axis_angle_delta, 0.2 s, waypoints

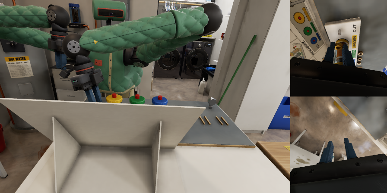R 538 -18 1111, 11 -4 -99, 35 94 0, 30. L 678 239 1032, 4 30 -95, -99 13 0, 21. Base. Camera 1135 521 1314, -88 -19 -43, -24 97 6

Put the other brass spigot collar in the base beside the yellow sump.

right position: 0.0 0.0 0.0
left position: 0.1 -0.2 -3.0; rotation: 0.17 -0.24 0.95 2.1; gripper: 0.0
base: 0.0 0.0 0.0
